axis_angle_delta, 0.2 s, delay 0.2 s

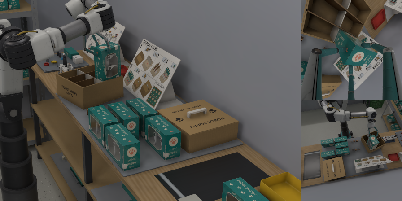R 561 283 286, 49 13 -86, 85 14 50, 64, tips 0 -27 197, 40 18 199, -40 19 199. Base. Camera -382 -1838 1044, 46 79 -41, 86 -50 1

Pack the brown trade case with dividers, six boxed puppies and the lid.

position: 0.6 0.7 -2.6; rotation: -0.76 0.65 0.01 3.2; gripper: 4.9; thumb: 0.0 0.2 0.0; index: -3.0 -0.4 -0.6; middle: 2.9 -0.6 -0.6
base: 0.0 0.0 0.0
